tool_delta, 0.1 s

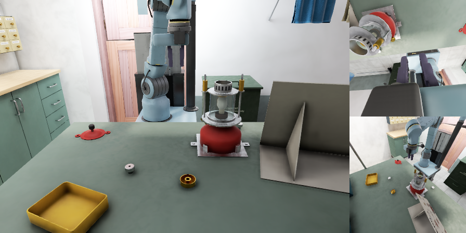R 13 118 722, 0 100 -1, -100 0 1, 23. Base. Camera 405, -1 39 92, 100 3 0

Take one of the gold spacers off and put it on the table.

R512449501501500503500 B500500500
